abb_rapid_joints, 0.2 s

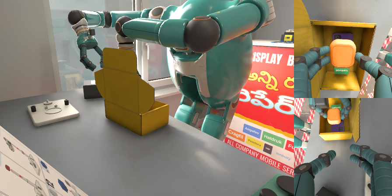R joints 68 85 -47 107 -60 70 -149, 449 -231 201, -4 56 -83, 100 4 -2, 27, tips 0 -23 146, 12 22 147, -12 21 147. L joints 94 22 -67 94 -103 96 -88, 409 -72 121, 0 0 -100, -100 -3 0, 47, tips 0 31 145, 12 -33 147, -12 -33 147. Torso joints 437. Base. Camera 868 538 344, -64 -70 -32, -74 68 0
T_ROB_R: MoveAbsJ [68.0,85.4,-46.9,107.3,-59.7,69.7,-148.6], vmax, fine, tool0;
T_ROB_R: g_MoveTo 27.4;
T_ROB_R: Set_thumb [0.0,-23.0,145.7];
T_ROB_R: Set_index [11.5,21.6,146.7];
T_ROB_R: Set_middle [-11.5,21.4,146.7];
T_ROB_L: MoveAbsJ [94.5,21.7,-67.2,94.1,-102.7,95.8,-88.4], vmax, fine, tool0;
T_ROB_L: g_MoveTo 47.2;
T_ROB_L: Set_thumb [0.0,31.3,145.5];
T_ROB_L: Set_index [11.5,-33.0,146.6];
T_ROB_L: Set_middle [-11.5,-33.0,146.6];
Set_torso [436.9];
Set_base [0.0,0.0,0.0];

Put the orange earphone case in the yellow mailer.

T_ROB_R: MoveAbsJ [67.9,85.4,-46.9,107.2,-59.6,69.7,-148.7], vmax, fine, tool0;
T_ROB_R: g_MoveTo 27.6;
T_ROB_R: Set_thumb [0.0,-22.8,145.9];
T_ROB_R: Set_index [11.5,22.4,146.8];
T_ROB_R: Set_middle [-11.5,21.6,146.7];
T_ROB_L: MoveAbsJ [93.7,21.8,-67.7,94.2,-103.4,95.0,-88.5], vmax, fine, tool0;
T_ROB_L: g_MoveTo 32.4;
T_ROB_L: Set_thumb [0.0,20.4,143.2];
T_ROB_L: Set_index [11.5,-24.7,145.3];
T_ROB_L: Set_middle [-11.5,-24.7,145.4];
Set_base [0.1,0.0,0.0];
